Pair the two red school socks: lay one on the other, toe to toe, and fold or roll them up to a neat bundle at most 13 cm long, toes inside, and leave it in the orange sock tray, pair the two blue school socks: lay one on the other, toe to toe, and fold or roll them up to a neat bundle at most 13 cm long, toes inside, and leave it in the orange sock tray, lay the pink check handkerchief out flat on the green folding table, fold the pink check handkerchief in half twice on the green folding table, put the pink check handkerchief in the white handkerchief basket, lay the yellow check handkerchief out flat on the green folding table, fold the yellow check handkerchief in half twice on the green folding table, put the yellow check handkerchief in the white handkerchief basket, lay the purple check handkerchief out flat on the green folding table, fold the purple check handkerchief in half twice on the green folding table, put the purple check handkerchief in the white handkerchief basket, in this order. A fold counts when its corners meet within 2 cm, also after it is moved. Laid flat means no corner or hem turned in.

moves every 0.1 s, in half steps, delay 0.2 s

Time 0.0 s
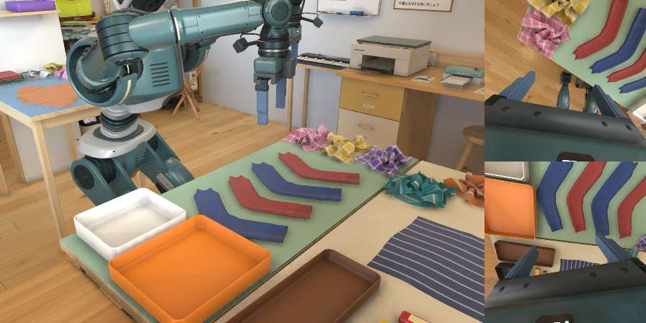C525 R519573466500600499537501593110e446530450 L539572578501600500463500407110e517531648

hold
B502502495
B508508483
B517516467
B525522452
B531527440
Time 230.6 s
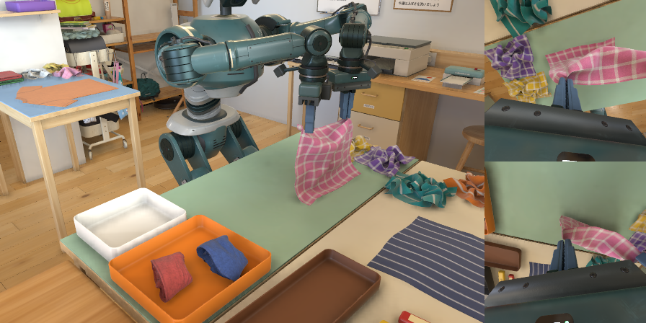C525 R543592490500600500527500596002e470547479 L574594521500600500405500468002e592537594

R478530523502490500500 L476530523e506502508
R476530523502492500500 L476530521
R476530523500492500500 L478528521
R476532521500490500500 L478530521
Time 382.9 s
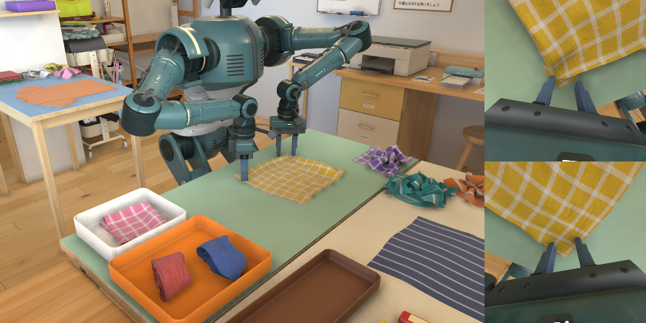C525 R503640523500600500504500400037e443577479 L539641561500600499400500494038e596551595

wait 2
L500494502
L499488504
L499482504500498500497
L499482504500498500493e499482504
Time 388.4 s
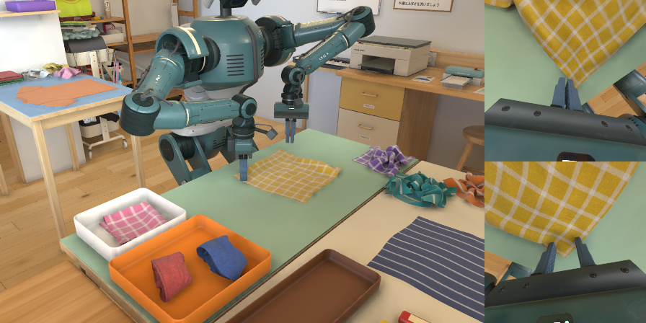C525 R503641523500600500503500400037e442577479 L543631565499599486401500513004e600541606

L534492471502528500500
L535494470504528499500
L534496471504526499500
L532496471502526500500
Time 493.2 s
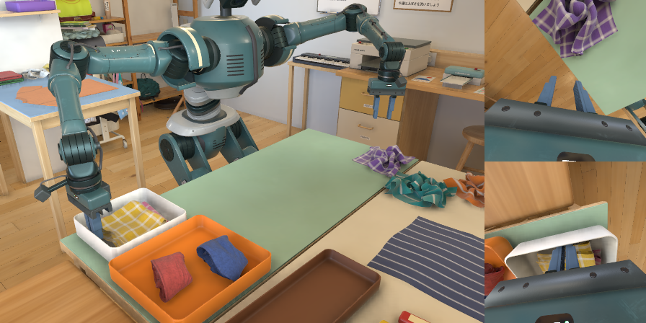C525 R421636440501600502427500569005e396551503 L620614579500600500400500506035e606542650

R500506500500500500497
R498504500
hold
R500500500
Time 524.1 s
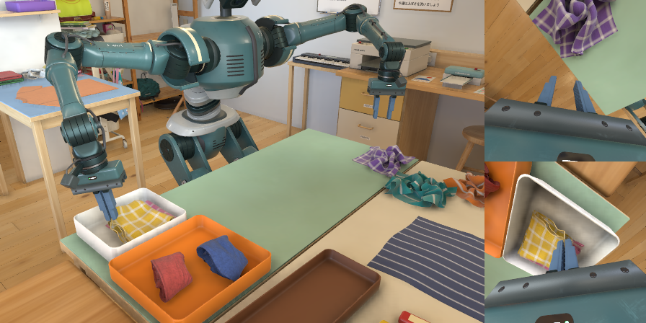C525 R428629449517599500402517497003e390547513 L620614579500600500400500506035e606542651

R504480499
R506478501e497502503
R506476501e497502503
R506474501e497502503
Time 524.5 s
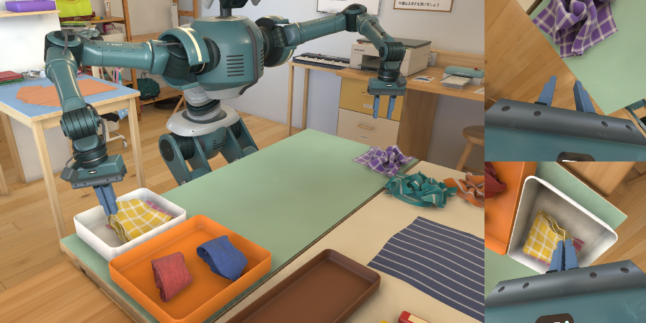C525 R429625449517599500401517497003e389546513 L620614579500600500400500506035e606542651

R506472500
R508472500501500502500
R508472502501500504500
R510472502500500506500
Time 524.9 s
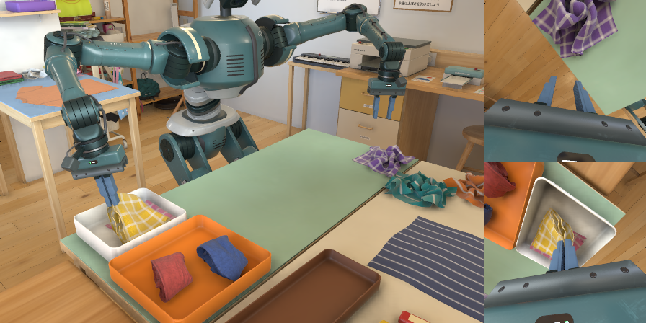C525 R430619449517599500401517497003e388546515 L620614579500600500400500506035e606542650

R510472502500500506500
R512472501500500506500
R512472501500500506500
R514474501500500506500
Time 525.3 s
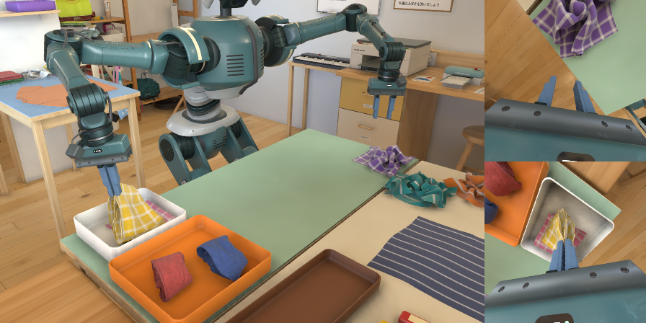C525 R432614450513599501401513497003e389545514 L620614579500600500400500506035e606542650

R514474503500500506500
R514474503
R514474501500500502500
R514474501
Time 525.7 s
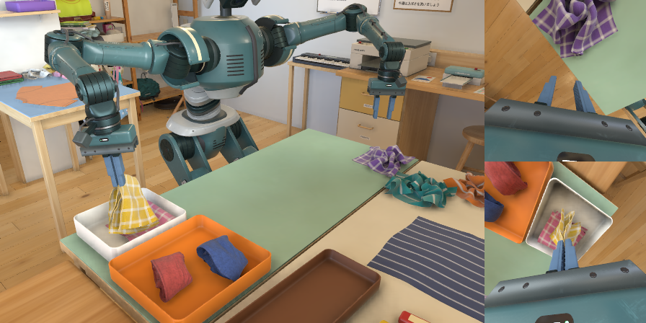C525 R435607450508600501400508497003e390545513 L620614579500600500400500506035e606542650

R514474501
R514474503
R514474501
R514472501
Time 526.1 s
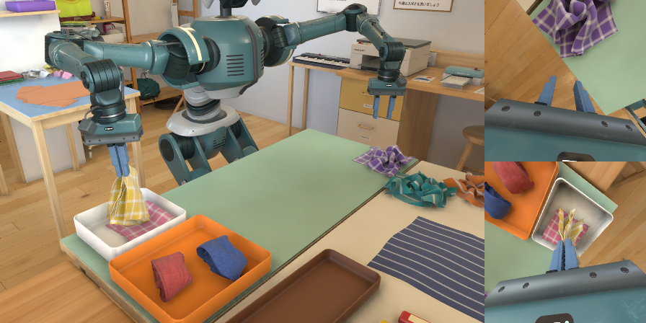C525 R438601451507600500400507498003e390545512 L620614579500600500400500506035e606542650

R510474502
R508474502
R506476501
R504478501
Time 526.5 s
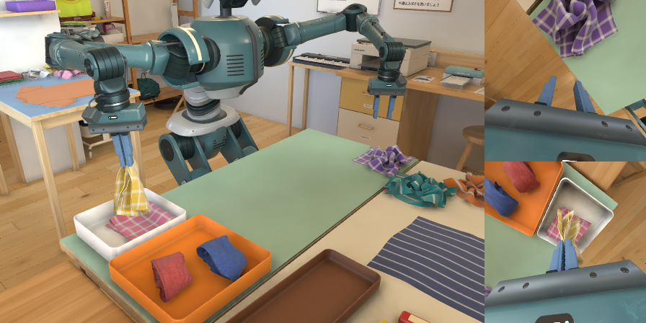C525 R440595451507600500400507498003e391546511 L620614579500600500400500506035e606542650

R504480501e504510491
R502482499
R502486499
R500490500
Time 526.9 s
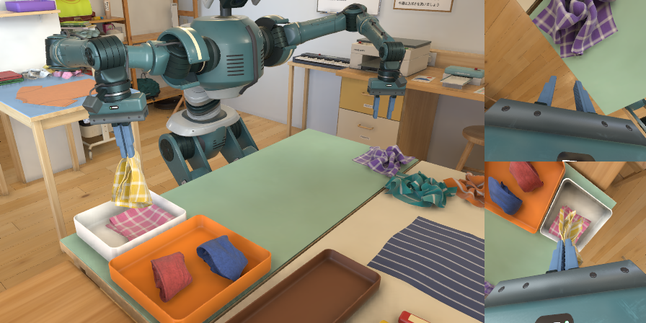C525 R441590452507600500400507497003e391547510 L620614579500600500400500506035e606542650

R500494500
hold
hold
hold
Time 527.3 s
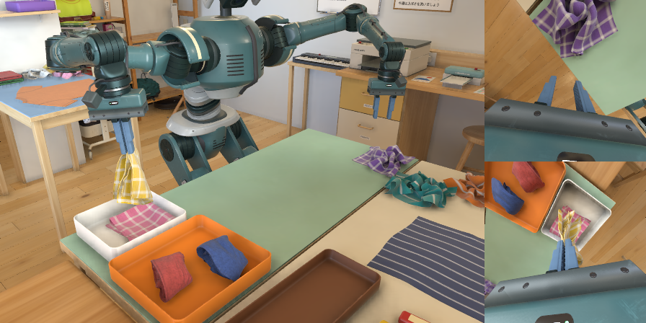C525 R441588451507600500400507498003e392547509 L620614579500600500400500506035e606542650

hold
hold
hold
hold
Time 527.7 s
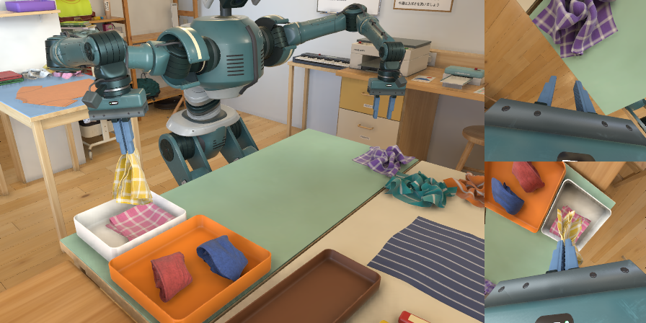C525 R441589451507600500400507498003e392547509 L620614579500600500400500506035e606542650

hold
hold
hold
hold
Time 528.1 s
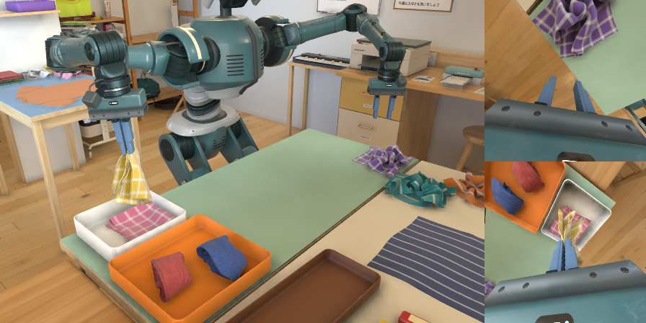C525 R441589451507600500400507498003e392547509 L620614579500600500400500506035e606542650

hold
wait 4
R508500502
R514500501
R520500501
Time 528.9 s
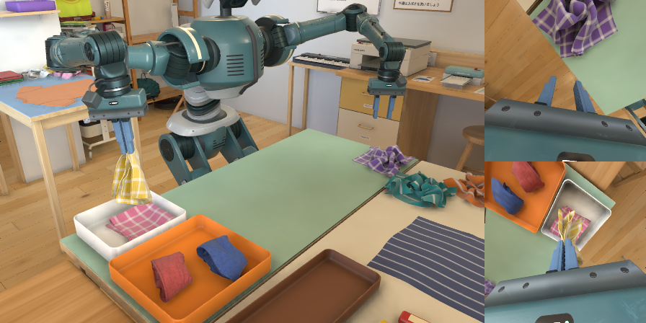C525 R441588452507600500400507498003e392547509 L620614579500600500400500506035e606542650

R524500502
R530502503
R534502503
R538500503500498500500
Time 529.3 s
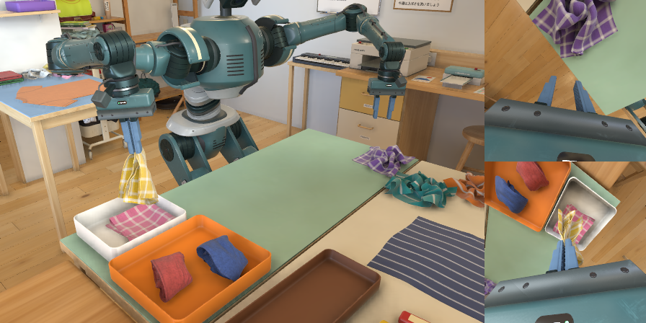C525 R446589452507600500400507498003e393548507 L620614579500600500400500506035e606542650

R542500504
R548502506
R550502505
R552502505
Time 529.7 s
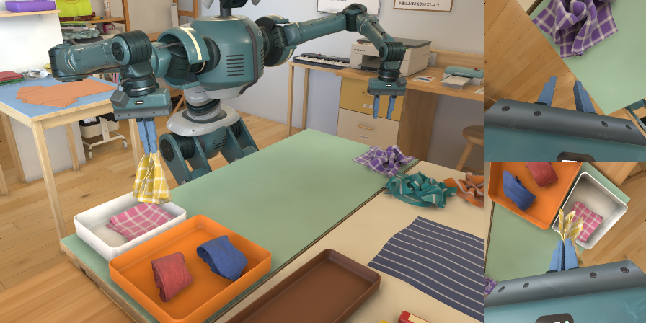C525 R455589453507600500400507497003e396551503 L620614579500600500400500506035e606542650

R554502505
R552502505
R554502505
R554502505
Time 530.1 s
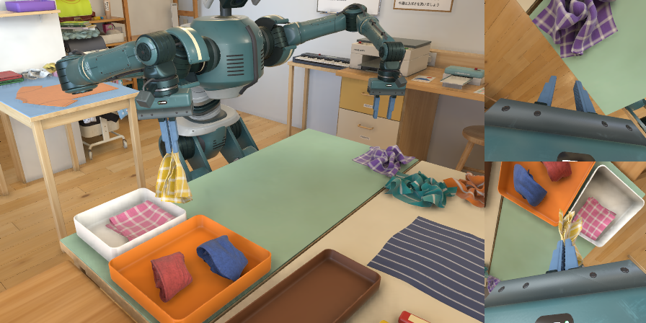C525 R466589454507600500400507497003e403557496 L620614579500600500400500506035e606542650

R554502505502500500500
R556504506
R556504506
R558504506
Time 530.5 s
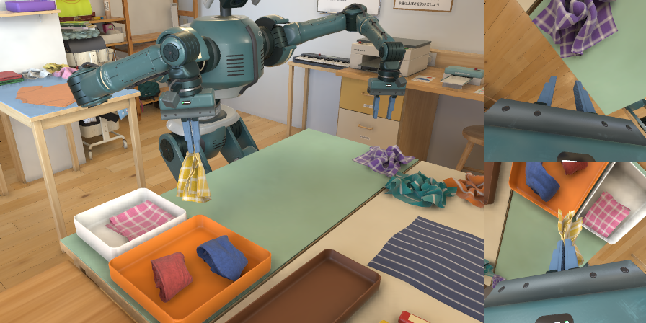C525 R478589455507600501400507497003e412563489 L620614579500600500400500506035e606542650

R561502505e549512477
R563504506e551498478
R567502505e551494480
R569504503e550488482
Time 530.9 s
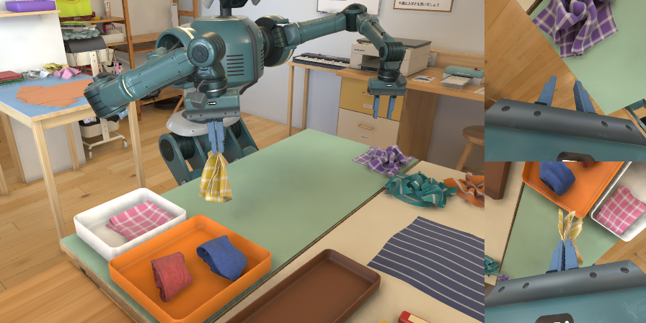C525 R491590456507600501400507497003e423567483 L620614579500600500400500506035e606542650

R571504504e554484483
R573504504e555484485
R573506504
R571506504
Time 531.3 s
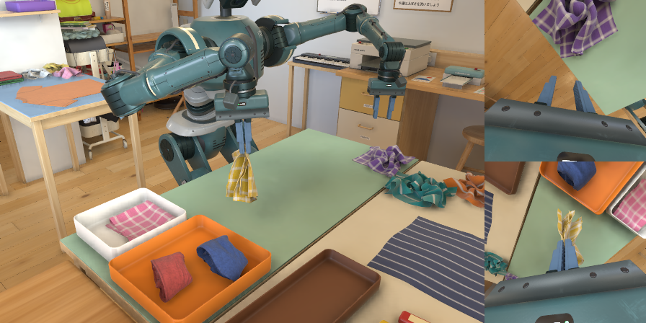C525 R506591458506600501400507497003e435565479 L620614579500600500400500506035e606542650

R569506505e553486493
R562506507
R560506509
R553508509
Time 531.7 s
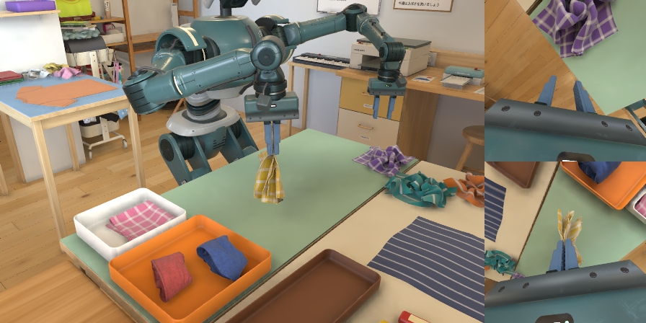C525 R521592459507600501400507497003e448563477 L620614579500600500400500506035e606542650

R547508512
R540508514
R531512516
R528516519499500498500
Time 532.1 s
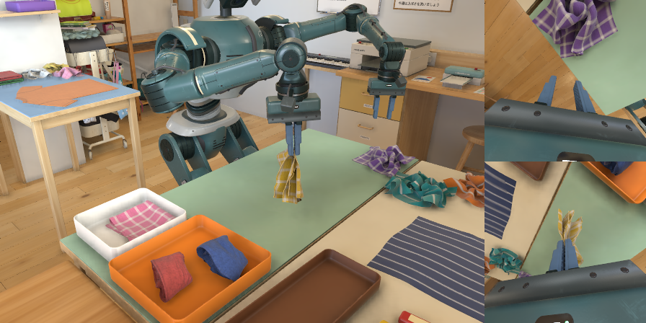C525 R533594461507600501400507497003e458562477 L620614579500600500400500506035e606542650

R526522521499500496500
R524526518
R519530515500500498500
R514530512501500496500
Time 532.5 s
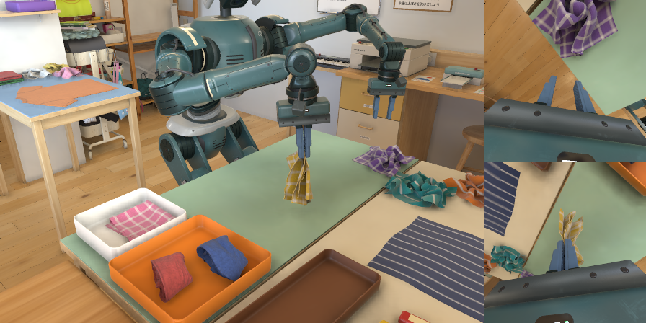C525 R538597465508600500400508497003e462564477 L620614579500600500400500506035e606542650

R506528508501500496500
R496526507500500494500
R485526511500500492500
R476524514502500492500
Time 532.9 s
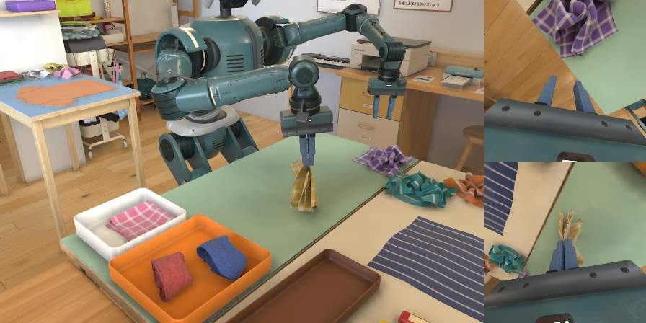C525 R541603467511599500401511497003e463567478 L620614579500600500400500506035e606542650

R473524518502500492500
R470522519500500492500
R468520521500500492500
R470520521502500492500
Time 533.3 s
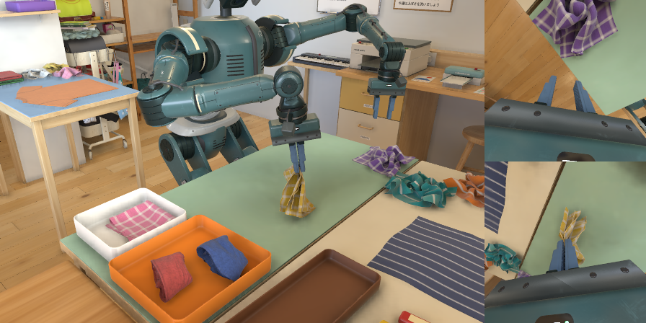C525 R537609470517599501401517497003e454570477 L620614579500600500400500506035e606542650

R470518519502500492500
R470516519500500492500
R468514521500500492500
R468512521502500492500
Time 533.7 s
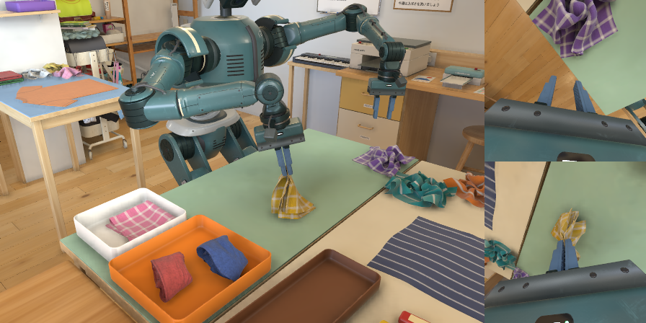C525 R529614475523597501403523497003e443572478 L620614579500600500400500506035e606542650

R470512519502500492500
R470512519500500492500
R470514519501500490500
R473516518500500492500
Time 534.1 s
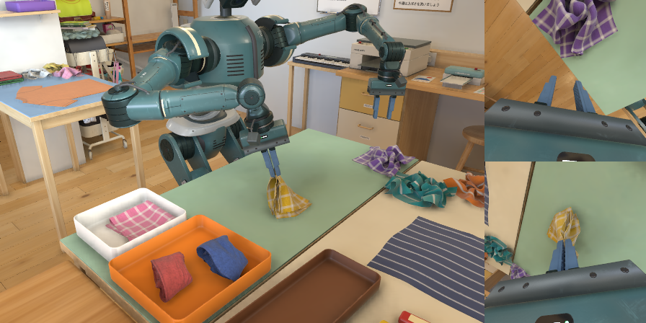C525 R523616479529596501404529498003e433572481 L620614579500600500400500506035e606542650

R473520516500500492500
R473522516500500492500
R473522516501500494500
R475522516501498494500
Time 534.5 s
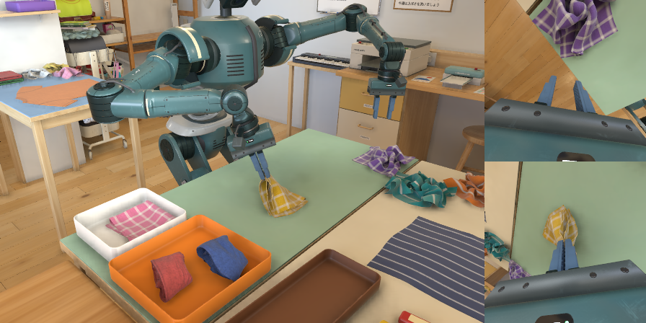C525 R517620483535594501406535498003e423571484 L620614579500600500400500506035e606542650

R476522514500498494500
R476522514500500492500
R478522515500500492500
R478522513500500494500
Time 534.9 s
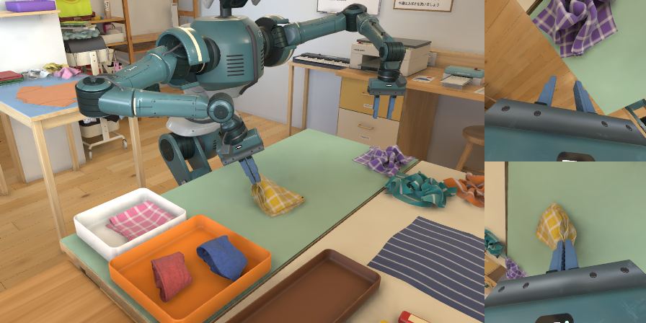C525 R511625487540592502408540497003e415569488 L620614579500600500400500506035e606542650

R478522513501500496500
R478522513501500494500
R478522515500500494500
R480520514500500494500
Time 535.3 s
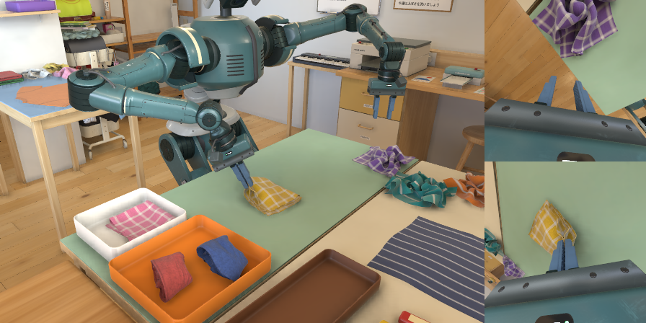C525 R506630490544590502410544497003e409566491 L620614579500600500400500506035e606542650

R480518514
R483516510501500496500
R485514509
R487512509500500498500
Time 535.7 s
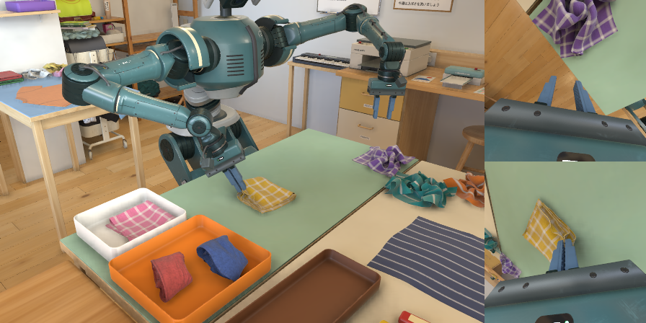C525 R502635493548588502412548497003e405562494 L620614579500600500400500506035e606542650

R488510507
hold
hold
hold
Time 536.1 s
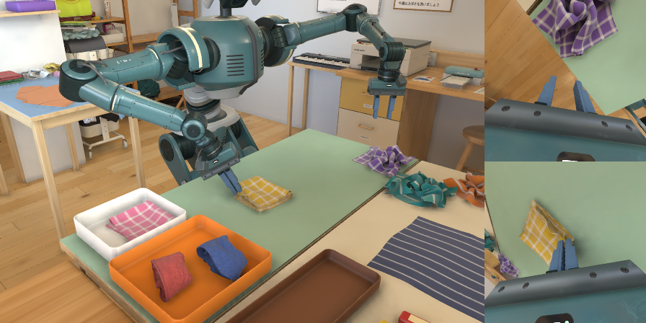C525 R500637494549587502413549497003e403561496 L620614579500600500400500506035e606542650

hold
R497504503
R495506505500500498500
R493506504
R495506503
hold
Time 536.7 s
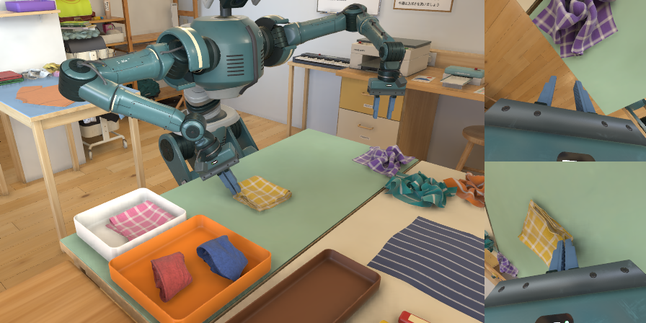C525 R499637495549587502413549497003e402560496 L620614579500600500400500506035e606542650

R500500500
hold
hold
R498500500498500500510
R496498499498500500511
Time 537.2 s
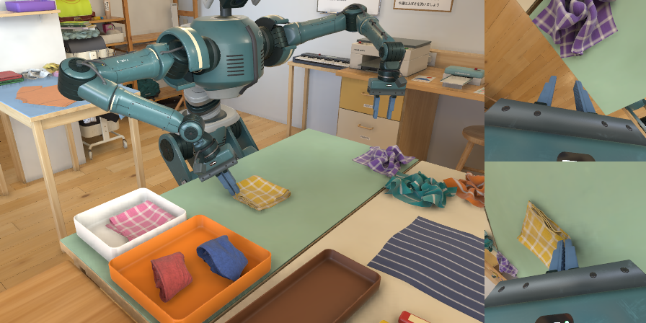C525 R498638495550587502413550497003e402560496 L620614579500600500400500506035e606542650

R494498500
R496498501500500500509
R496498501
R494496499500500500507
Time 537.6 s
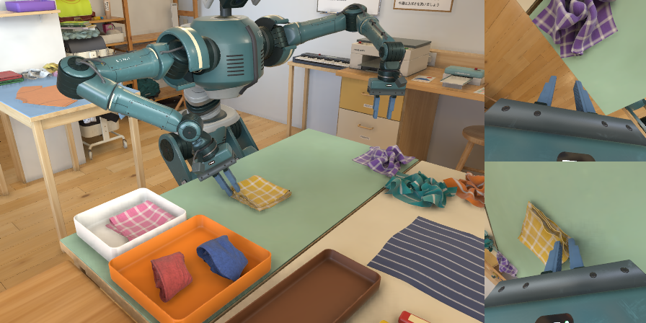C525 R497638495550587502413550497018e402559497 L620614579500600500400500506035e606542650

R494496499
R494498500
R492494500
R488490499
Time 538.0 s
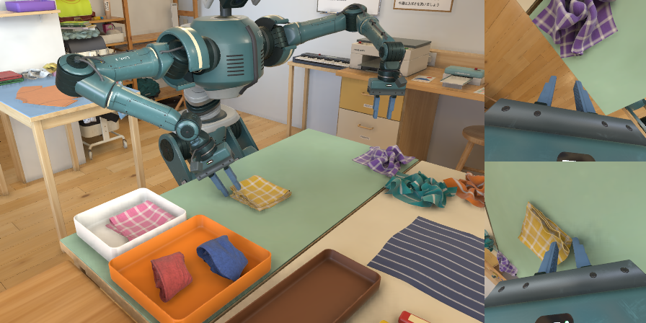C525 R496637495550587502413550497028e401558498 L620614579500600500400500506035e606542650

R484484500
R482480499
R484478500501502504500
R484478498501500511500
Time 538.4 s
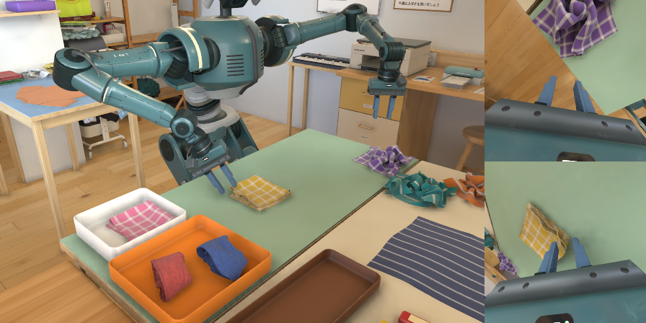C525 R493635495550587502413550497028e399555500 L620614579500600500400500506035e606542650

R484478498500500515500
R488476499499500514500
R489476501499500512500
R491478502501500513500
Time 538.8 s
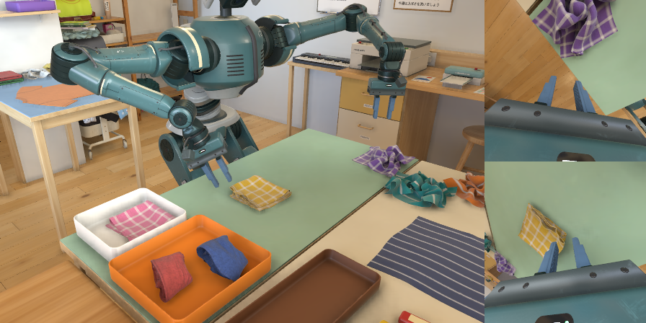C525 R489630495543590501410543497028e397552502 L620614579500600500400500506035e606542650

R494480500501500511500
R496486499500500506500
R498492500499500504500
hold
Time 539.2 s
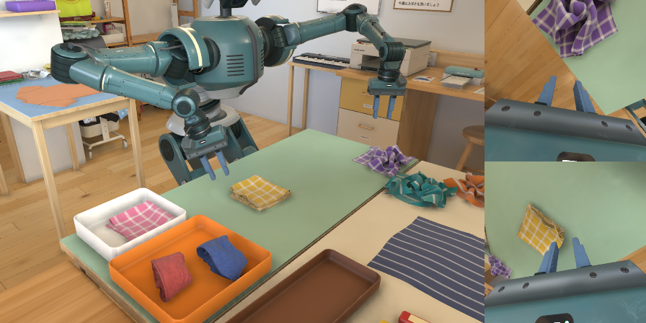C525 R488626495536593501407536498028e397552502 L620614579500600500400500506035e606542650

hold
hold
R492496492501500502500
R484488483502500507500
R476482473502500509500
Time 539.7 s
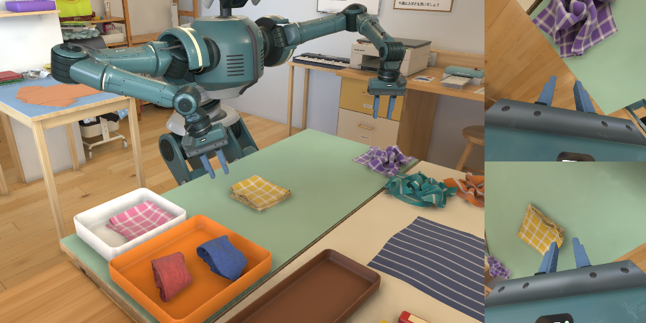C525 R488624495534594501406534497028e397552502 L620614579500600500400500506035e606542650

R470482470501498511500
R462480462501498513500
R457478456502500515500
R456480454502500515500
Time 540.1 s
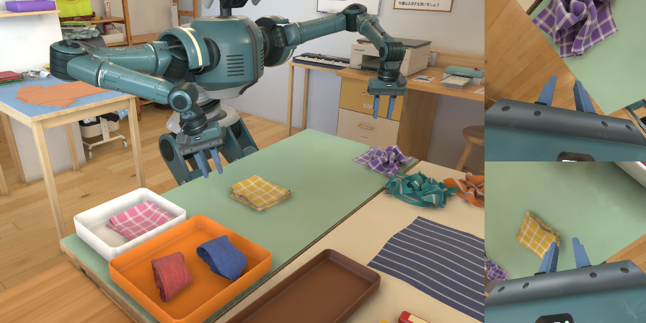C525 R483621490528596502404528497028e396550503 L620614579500600500400500506035e606542650

R455482451502500517500
R452486453504500517500
R452490453504498517500
R452494453502498517500
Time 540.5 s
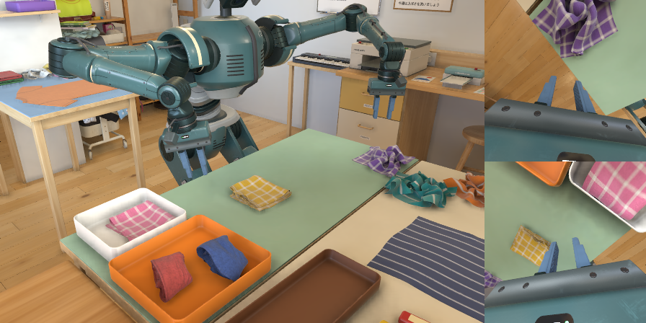C525 R473617480517598504401517498028e395549505 L620614579500600500400500506035e606542650

R453496451502500517504
R453498451505500514500
R454500453506500510507
R454504453507500506500
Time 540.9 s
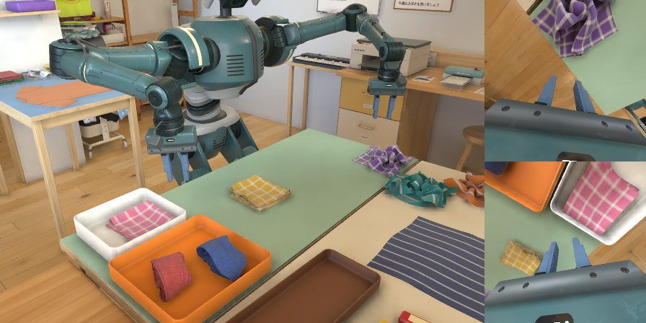C525 R463615469504600507400504497030e396549503 L620614579500600500400500506035e606542650

R454510453508500502505
R453514451508500500500
R453518451510500501504
R454520453510500502500
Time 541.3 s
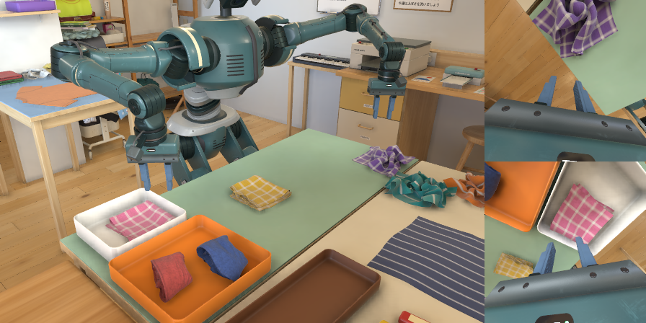C525 R453616459500599513400500497042e397551502 L620614579500600500400500506035e606542650

R455522456508500502503
R460522461506500501500
R467522467506500501500
R476518473504500501500
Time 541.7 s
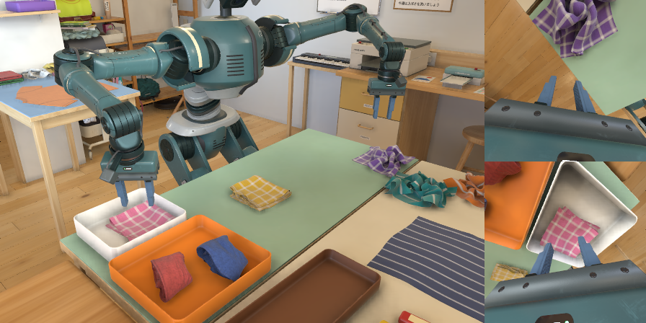C525 R443620448499598520400500497049e400555498 L620614579500600500400500506035e606542650

R480514481504500501500
R488508489
hold
hold
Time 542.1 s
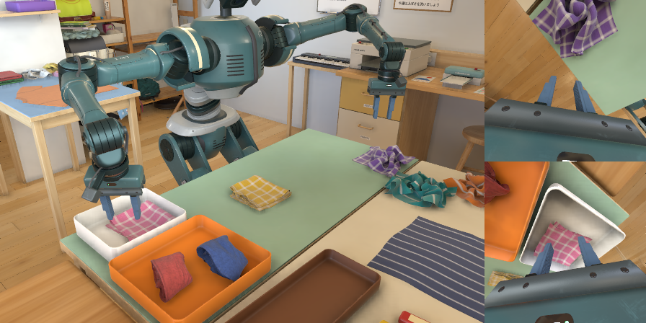C525 R437624443499597524400500497049e403559495 L620614579500600500400500506035e606542650

hold
R499498498498504500500
R497500495498510500494
R495502495498516501500
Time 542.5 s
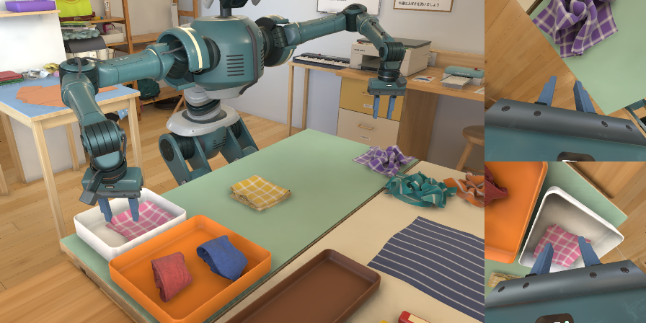C525 R437624442499597524400499497049e404559495 L620614579500600500400500506035e606542650

R495502495495520503488
R496502493493524502500
R496504493493526502494
R493506494493526502500
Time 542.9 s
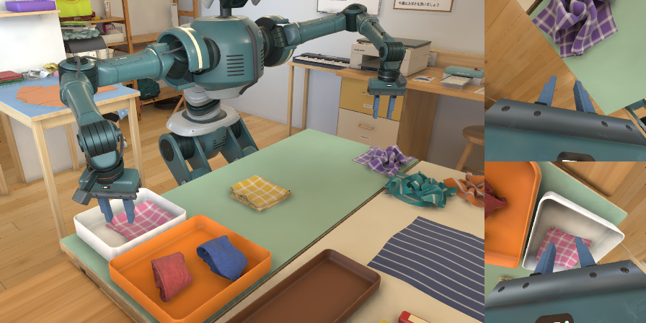C525 R436625441500598522400499508037e403558496 L620614579500600500400500506035e606542650

R495508495493528502494
R497510495493528502500
R497510495493528502494
R497512495493528502500
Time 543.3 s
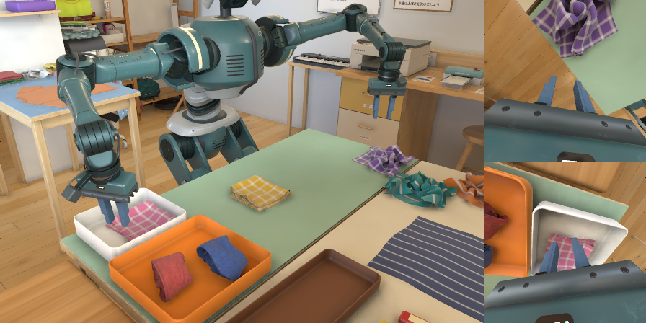C525 R435626440503599517404498528025e401557497 L620614579500600500400500506035e606542650

R499514496493528502494
R499516498493528502500
R499516498493526502496
R499518498493526502500
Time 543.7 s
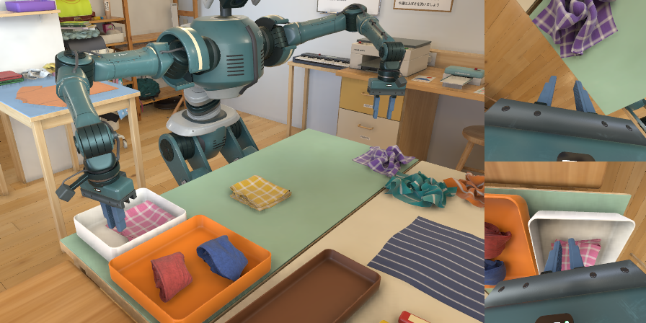C525 R434629438504599511412498548013e400555498 L620614579500600500400500506035e606542650

R500520498493526502493
R500526500493520504500
R502530500493510504500
R503532503495504505500
